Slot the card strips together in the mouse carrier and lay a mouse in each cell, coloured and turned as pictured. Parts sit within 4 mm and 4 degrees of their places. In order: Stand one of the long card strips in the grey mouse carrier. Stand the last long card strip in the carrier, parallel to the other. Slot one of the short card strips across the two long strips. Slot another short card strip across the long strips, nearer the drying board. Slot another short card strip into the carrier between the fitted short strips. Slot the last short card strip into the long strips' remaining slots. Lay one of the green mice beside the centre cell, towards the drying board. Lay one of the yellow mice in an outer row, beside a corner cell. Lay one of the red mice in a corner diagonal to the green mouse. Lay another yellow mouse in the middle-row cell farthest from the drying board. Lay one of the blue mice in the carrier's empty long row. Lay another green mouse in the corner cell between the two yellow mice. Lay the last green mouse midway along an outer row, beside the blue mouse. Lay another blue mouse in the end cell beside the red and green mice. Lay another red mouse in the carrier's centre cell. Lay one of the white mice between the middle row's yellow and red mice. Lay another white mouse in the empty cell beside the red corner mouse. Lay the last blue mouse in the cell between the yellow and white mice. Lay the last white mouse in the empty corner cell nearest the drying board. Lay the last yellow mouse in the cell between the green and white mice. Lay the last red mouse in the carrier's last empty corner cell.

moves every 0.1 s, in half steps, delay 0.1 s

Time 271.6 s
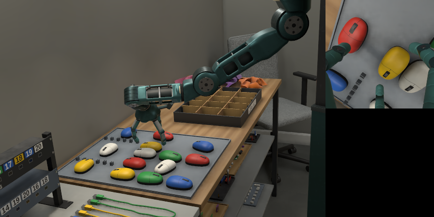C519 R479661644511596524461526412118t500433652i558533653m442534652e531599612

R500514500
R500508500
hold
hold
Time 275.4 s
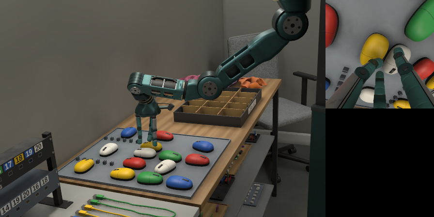C519 R476659636496600492457491410037t500497656i535520664m468518664e536604618

Rt500492502
Rt500492502
Rt500492501
Rt500492501
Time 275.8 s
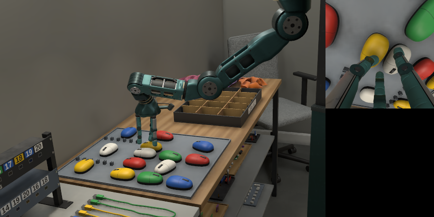C519 R476659636496600492457491410045t500487659i535520664m467519664e536604618

Rt500492501
Rt500492501
Rt500492500
Rt500492500
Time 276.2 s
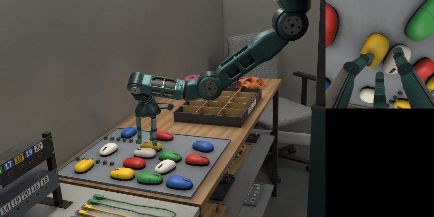C519 R476659636496600492457491410050t500478660i535520664m467519664e536604617

Rt500492500
Rt500492500
Rt500492499
Rt500492499
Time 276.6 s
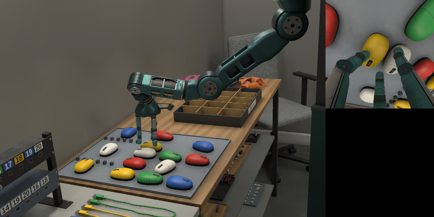C519 R476659636496600492457491410057t500468660i535520664m467519664e536604617

Rt500493499
Rt500494498
Rt500495498
Rt500495498
